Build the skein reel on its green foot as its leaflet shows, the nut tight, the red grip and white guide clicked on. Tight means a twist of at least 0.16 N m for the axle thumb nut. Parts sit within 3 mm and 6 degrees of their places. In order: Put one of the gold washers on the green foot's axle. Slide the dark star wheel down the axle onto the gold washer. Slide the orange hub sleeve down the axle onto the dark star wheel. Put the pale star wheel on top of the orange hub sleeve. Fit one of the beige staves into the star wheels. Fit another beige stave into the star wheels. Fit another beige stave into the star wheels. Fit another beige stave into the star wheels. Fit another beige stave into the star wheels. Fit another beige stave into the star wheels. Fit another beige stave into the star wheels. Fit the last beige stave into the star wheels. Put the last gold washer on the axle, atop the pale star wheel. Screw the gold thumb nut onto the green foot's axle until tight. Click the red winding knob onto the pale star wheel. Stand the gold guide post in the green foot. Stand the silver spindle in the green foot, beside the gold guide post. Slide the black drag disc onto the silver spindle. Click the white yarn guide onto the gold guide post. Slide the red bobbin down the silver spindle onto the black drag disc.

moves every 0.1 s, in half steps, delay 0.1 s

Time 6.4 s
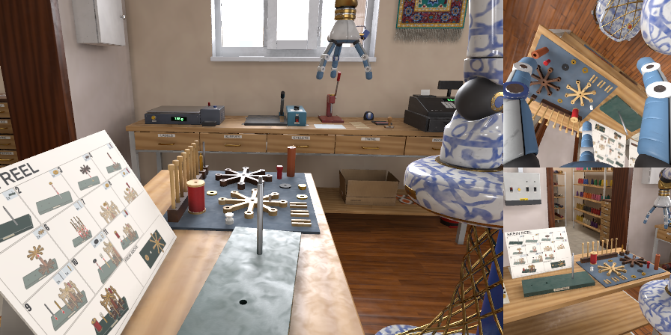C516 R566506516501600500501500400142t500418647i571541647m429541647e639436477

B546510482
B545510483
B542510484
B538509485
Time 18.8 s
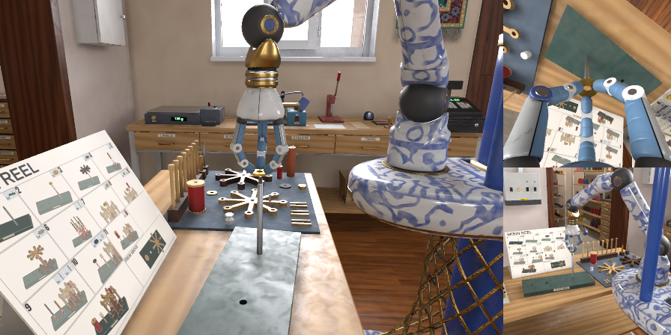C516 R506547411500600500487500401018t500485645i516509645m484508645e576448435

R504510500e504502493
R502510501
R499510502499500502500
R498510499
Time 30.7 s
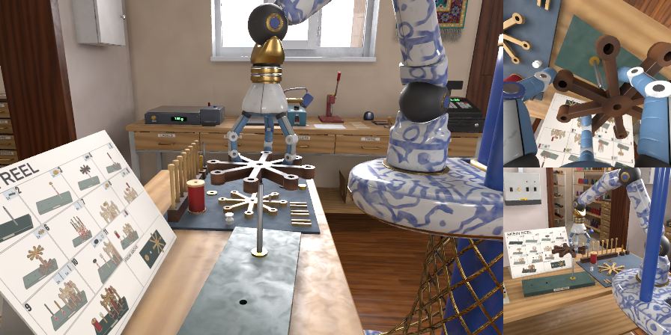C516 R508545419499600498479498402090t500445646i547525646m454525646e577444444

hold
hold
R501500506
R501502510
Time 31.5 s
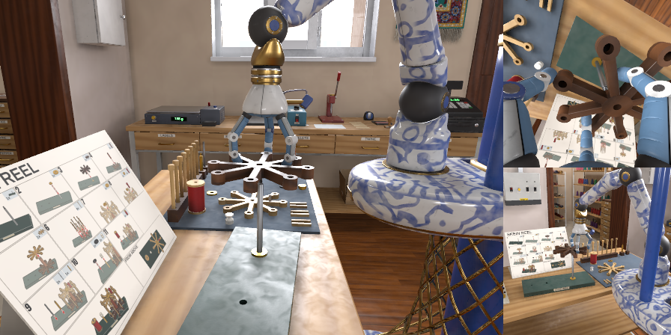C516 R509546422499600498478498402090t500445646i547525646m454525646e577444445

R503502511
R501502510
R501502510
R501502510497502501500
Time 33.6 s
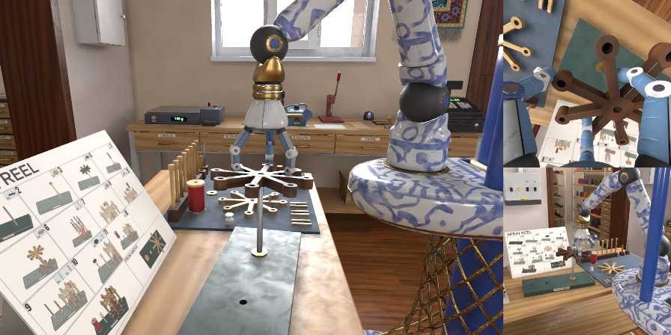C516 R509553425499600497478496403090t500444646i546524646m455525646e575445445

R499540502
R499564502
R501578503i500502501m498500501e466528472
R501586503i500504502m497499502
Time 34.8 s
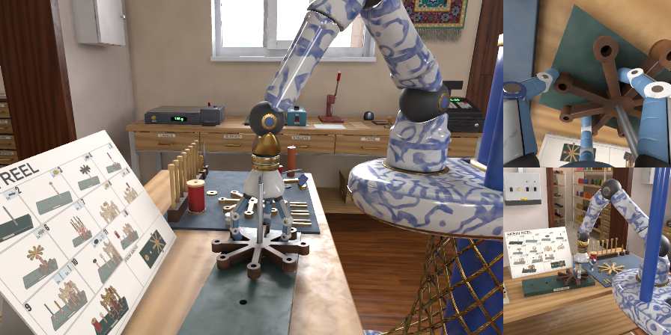C516 R509589425499600497478497403091t500448646i546527647m451527647e556460436

Ri498497498m513495499
Ri496498499m514492499
R503498499500506500500i495498501m514489500
R506498499500510500500
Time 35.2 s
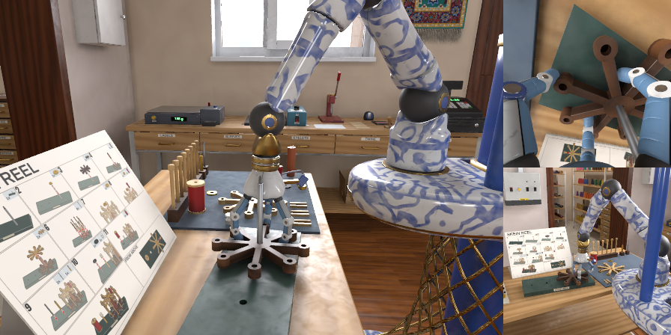C516 R509589425499600497477497403090t500449646i547526645m454529646e556460436

R506500499500508500500
hold
hold
Rt500490500i510505500m491505500
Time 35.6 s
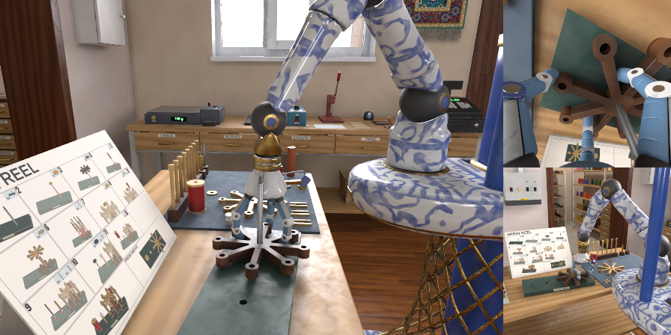C516 R510589425498600497472497404090t500448646i546526646m454528647e557460435

Rt500484499i515509498m487508499
Rt500481498i517510498m483510498
Rt500492500i506504500m492504499
Rt500502501i498499501m501498500
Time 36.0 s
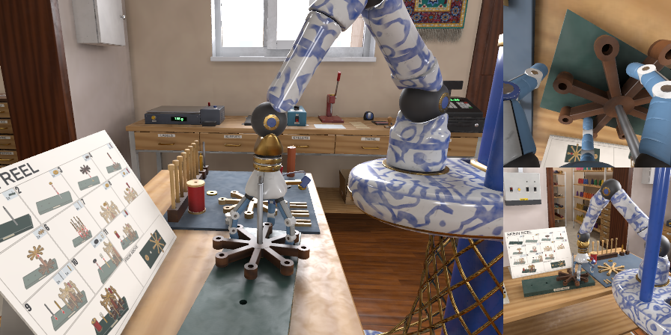C516 R510589425498600498472497404123t500430645i561534645m440536646e557460435

Rt500506501i494497501m505496501
Rt500505501
hold
Rm501499500
Rm501499500
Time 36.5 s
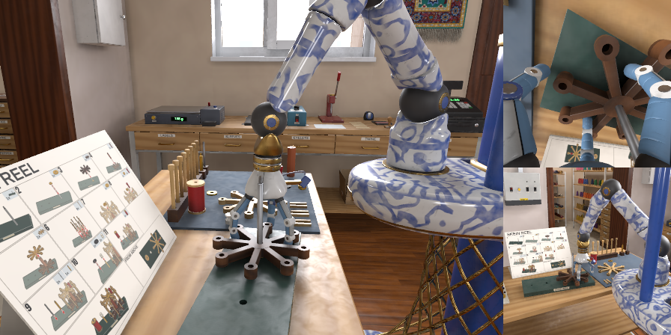C516 R510589425498600498472497404112t500436647i556532646m444533647e557460435

hold
hold
R502478504t500502500i496498500m503498500
R504452509t500507500i492496500m507495500
R506426520t500511500i489494500m511494500
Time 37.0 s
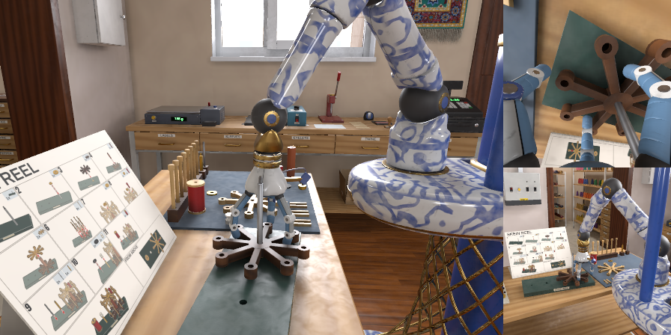C516 R510586425498600498472497404108t500437647i554531646m446531646e558459436

R505410529t500509500i489494500m511494500
R508400533t500506500i489494500m511494500e560450533
R508400536t500504500i489494500m510494500
R509400539t500505500i490494500m510494500
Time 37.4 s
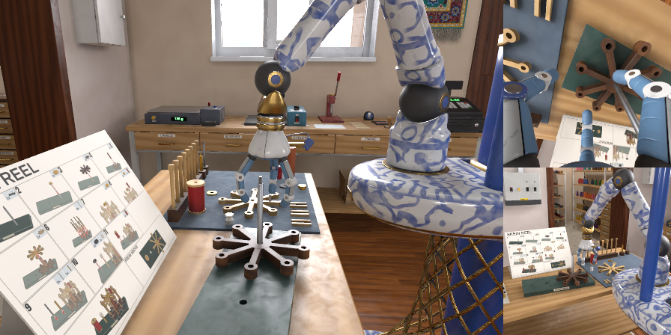C516 R512567431498600497472497404081t500448647i540524646m459524646e569449442

R509402543t500507500i490494500m510494500
R512408550501502498500t500511500i496498500m504497500
R514414561t500512500i496498500m504497500
R517426574t500505500i499499500m501499500
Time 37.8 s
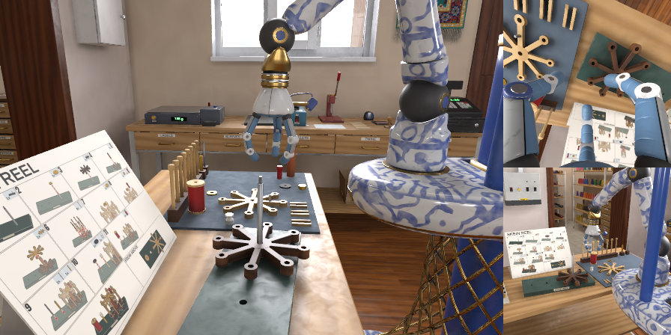C516 R514546441498600497472497404060t500458647i531518646m469518647e582441452

R520440585503502499500t500506498i489493497m512493497
R522456594t500503500i499499500m502499500
R523472599t500505499i496498499m504498499
R523486604502500497500t500513497i488493496m512494496
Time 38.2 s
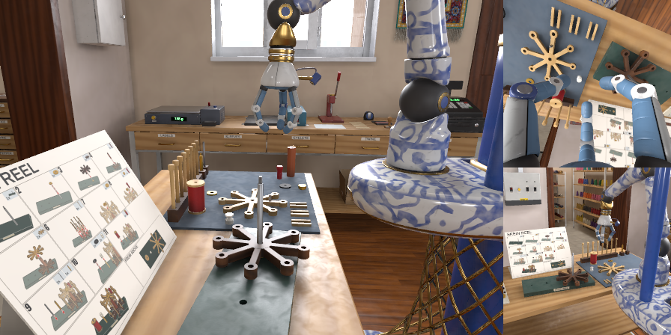C516 R518535457498600497471497404045t500465646i525514645m475514645e592437462

R524496605504502498500t500501500i503502501m497502501
R524504605
R526508606503502499500
R524514605t500498501
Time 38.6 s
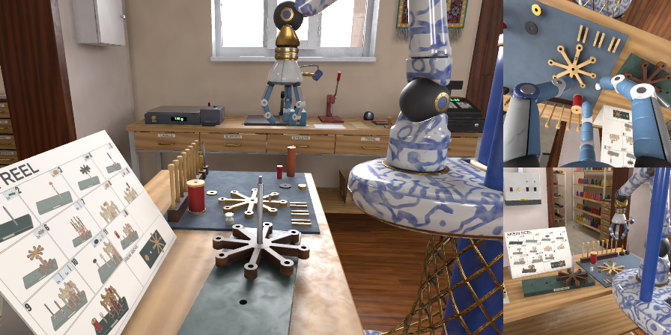C516 R524534479498600498470498405043t500469646i525515646m475514646e597436467

R523520604
R524524602504502498500
R525530600
R523536599503502499500e448512503
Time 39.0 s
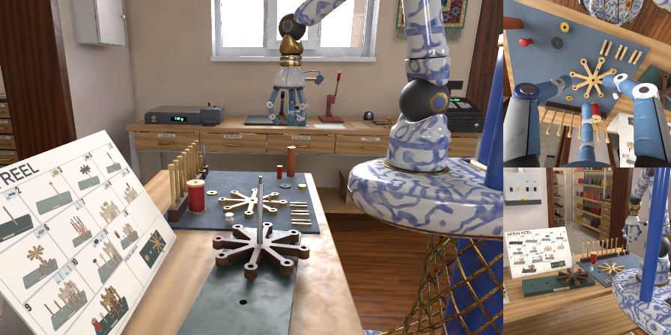C516 R530539504499600499469498405050t500467647i529517646m472516647e593437469

R523540599e438516509
R521540595503502499500
R522542596
R524546595
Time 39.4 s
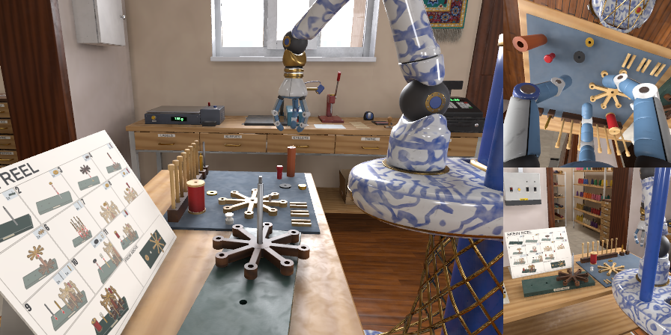C516 R535547525500600499467499405050t500467647i529517646m472517647e580440472

R524546595503502499500
R520546593
R520548585
R516544564e465534544
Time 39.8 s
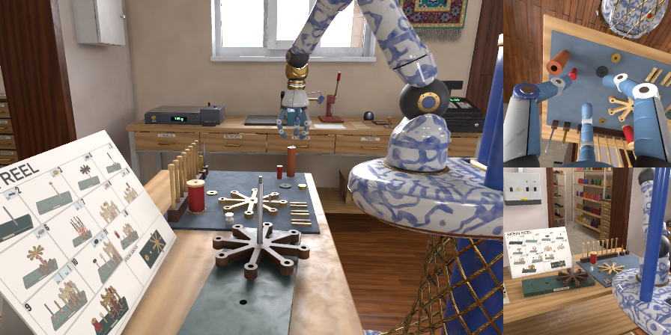C516 R540557545500600499467499406050t500467647i529517646m472517647e568447483

R510534541
R503520521
hold
hold
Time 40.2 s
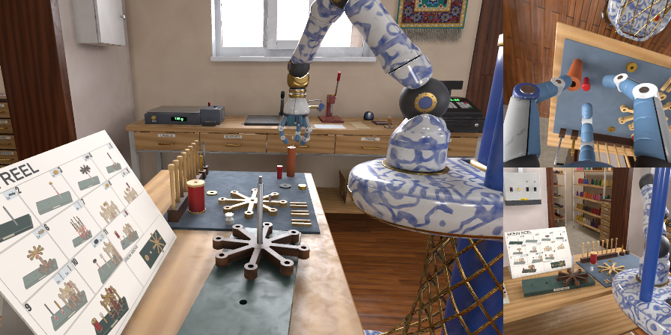C516 R542564553500600499467499406050t500467647i529517646m472517647e563453491

hold
hold
R495484511502502501500
R491474522
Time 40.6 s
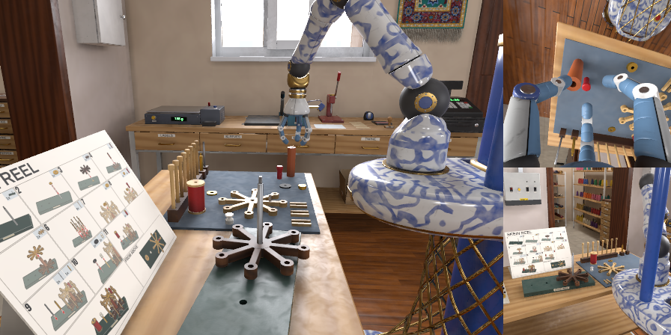C516 R542563553500600500466500406050t500467647i529517646m472517647e563453491

R490494527500502500500
R490522527
R494522517500502500500
hold
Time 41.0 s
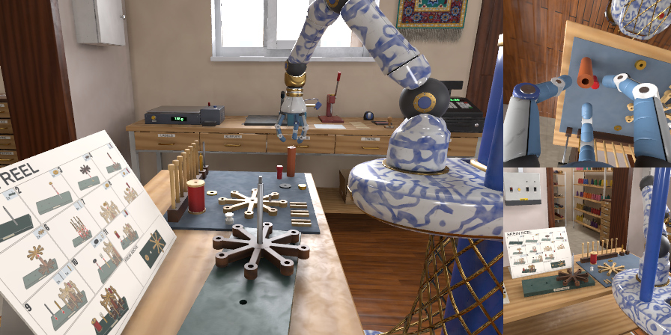C516 R540564558500600500465500406050t500467647i529517646m472517647e561455494

hold
hold
R498518499t500503500i498499500m502498500
R498536499t500505500i496498500m504497500
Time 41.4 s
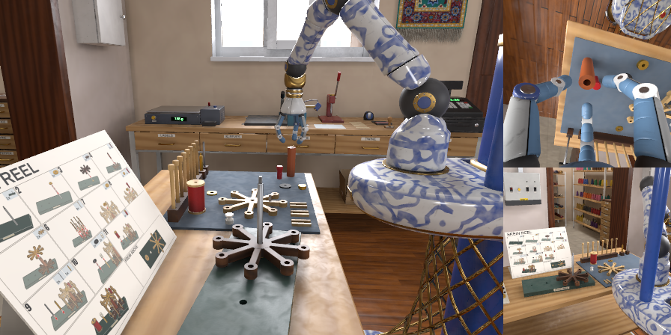C516 R540564559499600500464500407050t500467647i529517646m472517647e561456494

R498542499t500505500
R500540500t500505500i496498500m505498500
R500524500t500505500i496498500m505498500
Rt500505500i496498500m505498500
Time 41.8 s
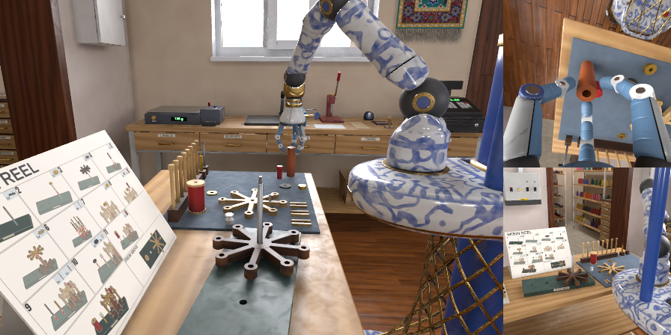C516 R540572558500600500464500407040t500473647i525515646m476514647e558459497

Rt500505500i496498500m504497500
Rt500505500i496497500m504497500
Rt500505500i496497500m504497500
Rt500505500i496497500m505497500
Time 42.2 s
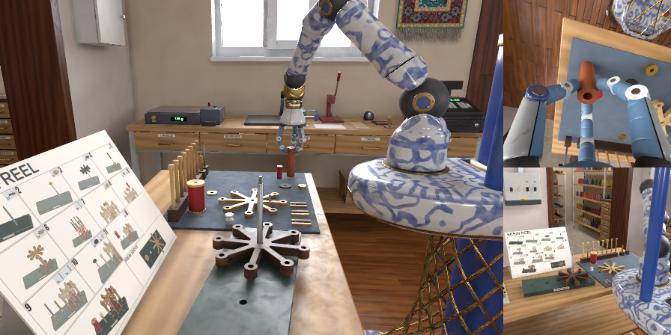C516 R539573558499600500464500407028t500479647i520512646m481511647e558460498

Rt500503499i497498499m504498498
Rt500508496i490494495m511494494
Rt500514492i483490490m517490489
Rt500515492i481489489m519489489
Ri482490490m518489490
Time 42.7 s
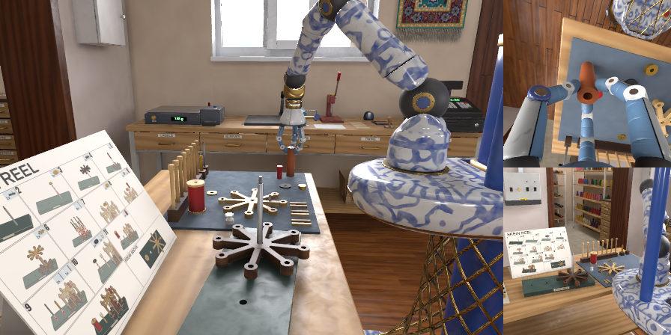C516 R539573558499600500464500407024t500481647i519511646m483510646e558460498

hold
R500494500
R500474500
R501450498e509482478
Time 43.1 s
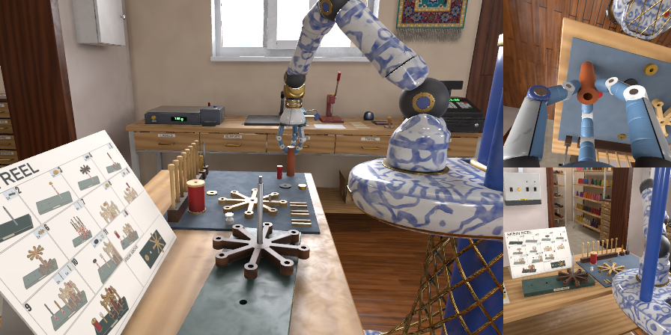C516 R539572558500600500464500407023t500482646i518511646m483510646e558459497

R498426487e518470464
R493410474
R488412450
R484420431
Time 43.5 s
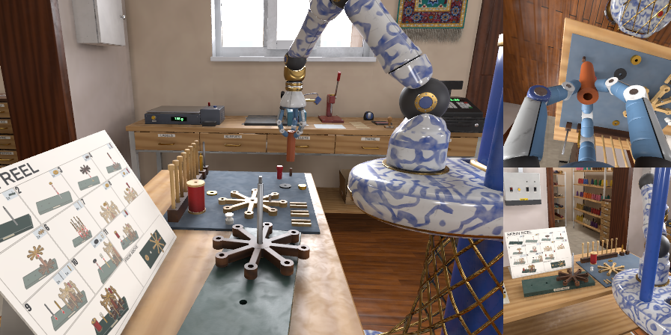C516 R539558556499600501464500407023t500482646i518511646m483510646e563453490

R481426420
R481430417
R479432416
R478434414
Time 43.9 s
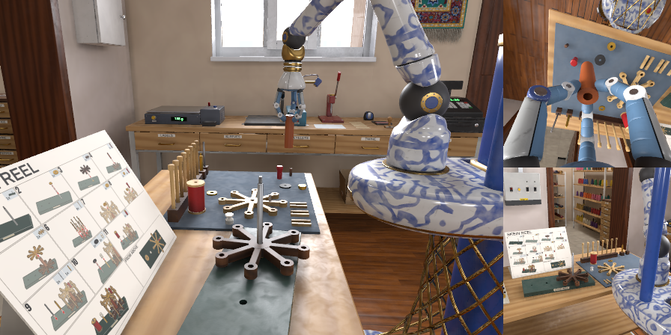C516 R534540538499600501465501406023t500482646i518511646m483510646e574443477

R476440410498498499500
R475444407
R476454403m517488490
R475462397497500498500
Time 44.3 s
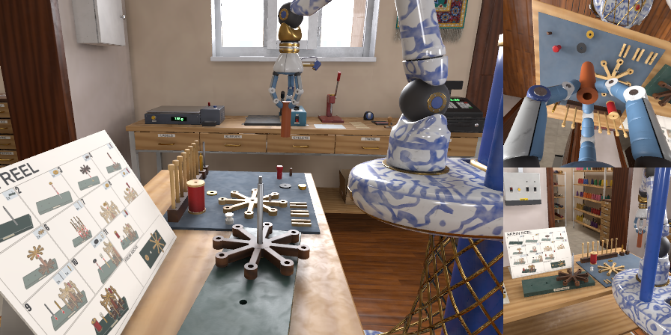C516 R530528521499600501465501406022t500481646i517511645m484511646e588438471

R475470397
R472478393i485489491m515487490
R473488392497500501500
R473496392497498501500
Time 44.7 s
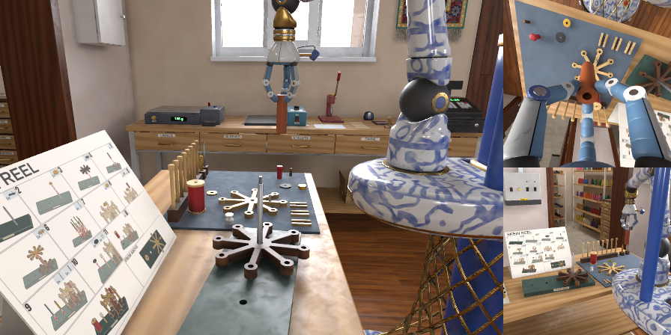C516 R523521496500600501465501406022t500481646i516511645m484510646e596436469

R473498392
R472500393
R474500394i486488492m515487490
R475500393
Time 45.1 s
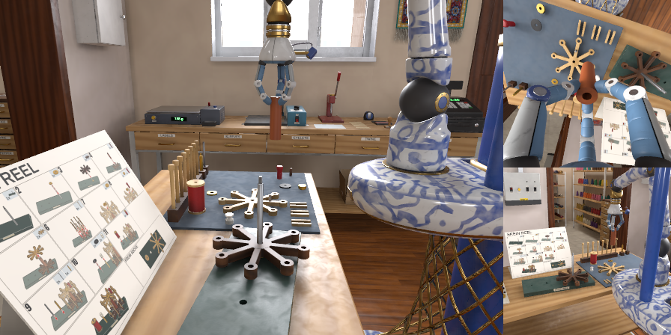C516 R518521476500600501466501406022t500481646i516511645m484510646e596436466

R473500392497500501500
R473500392
R472500393497498501500e470510460
R474500394m514486491
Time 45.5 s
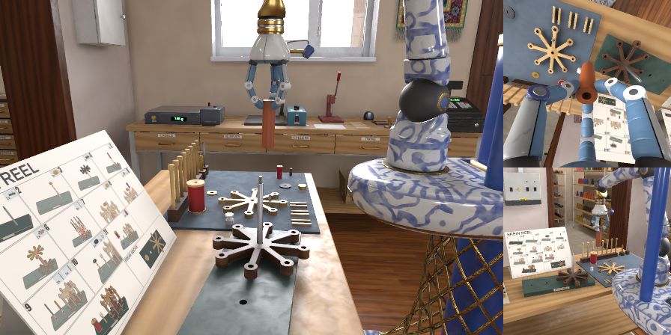C516 R512521452500600500466500406022t500480646i517510645m484510646e590437460

R475500393
R476500395
R475502397
R475504400497498501500
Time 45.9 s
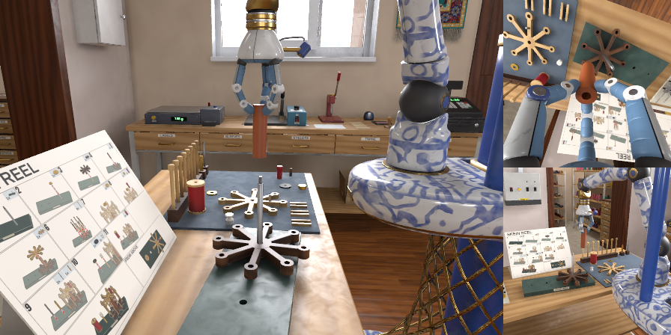C516 R507521429500600500467500406022t500480646i516510645m484509646e583441451

R480506419
R487508442i487488493
R494506472
hold
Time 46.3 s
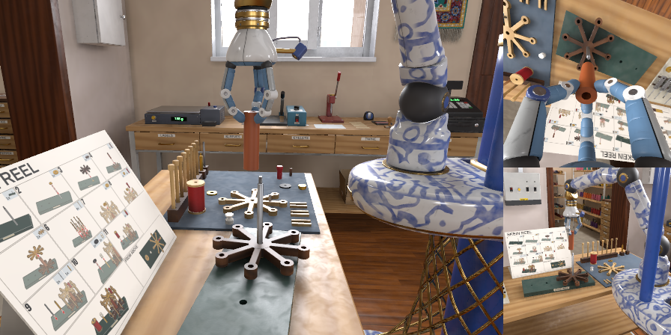C516 R502523411500600500468500405022t500480646i517510645m484509646e576445442

hold
hold
hold
R503502502
R508502503i487488492m513486491
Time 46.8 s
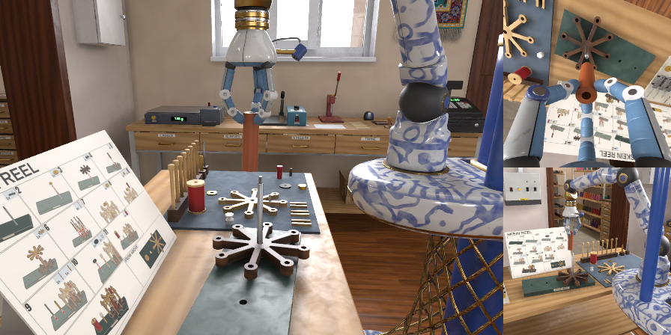C516 R502523411500600499468499405022t500480646i517510646m484509646e576446442

R511504502501500498500
R511504502
R509504501503500499500
R511502502
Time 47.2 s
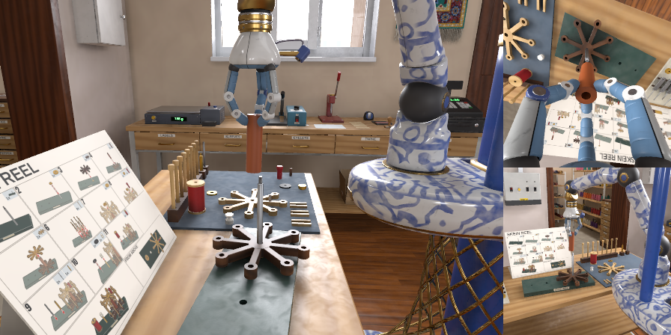C516 R503524411501600500468500405022t500480646i517510646m484508646e577445442

R512504500
R509504501501500498500
R506506501
R504508500t500517492i488488492
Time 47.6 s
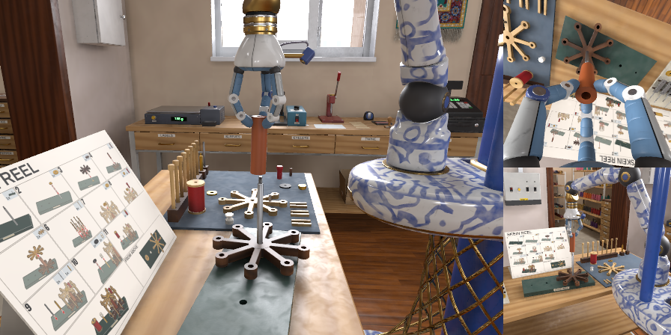C516 R506524411501600501468501405022t500480646i517510646m484508646e578445443

R503510502
R502510501
R500510500
R500510500
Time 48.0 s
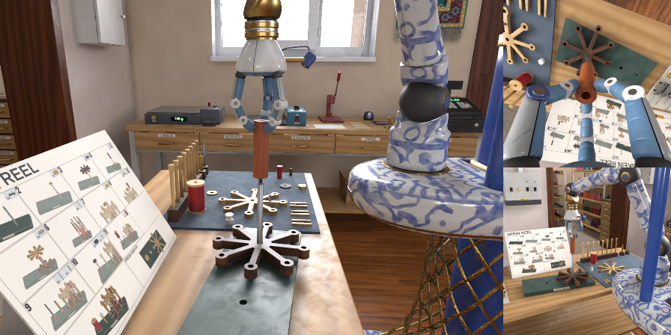C516 R507527411501600501468501405022t500480646i517509646m484508646e578445442

R500510500
R500510500i489488493m512486492
R500510500
R500510500
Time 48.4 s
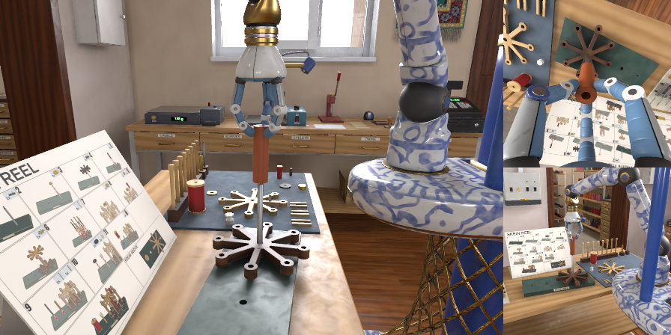C516 R507529411501600501468502405022t500480646i517509646m484508646e577445442

R499510502
R499510502
hold
hold
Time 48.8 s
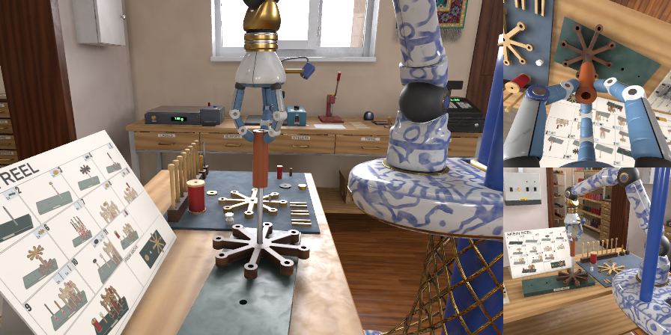C516 R506532411501600501468501405023t500480646i517509646m483508646e577445442

hold
R500514500e500504488
R500532500i490487493
R501552498502500501500
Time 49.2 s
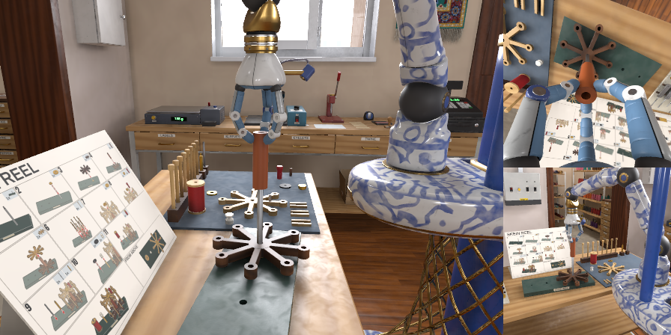C516 R506532412501600501468501405023t500480646i517509646m483508646e577446441

R500564500
R500574500
R500578500
R500574500
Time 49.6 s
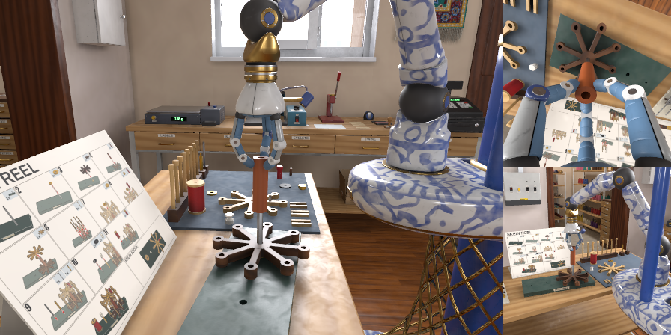C516 R506546411501600502468502405023t500479647i517509646m484508646e573448437

R500562500
R501546503
R501532503
R500516500
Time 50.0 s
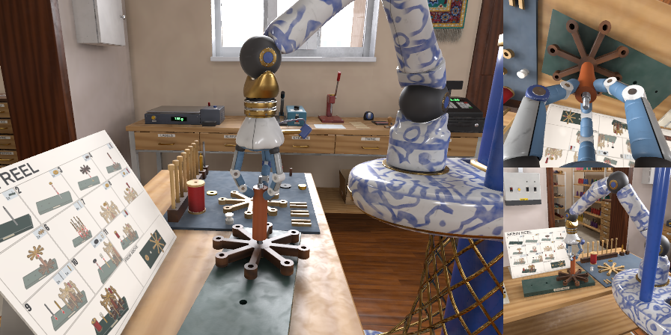C516 R507560411501600502468502405023t500479647i517509646m484508646e569452434

Rt500518491i490488493m511486492
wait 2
Rt500509496i495494497m506493497
R499500502500502500500t500500501i499500500m501500500
Rt500499500i501500500m499500500
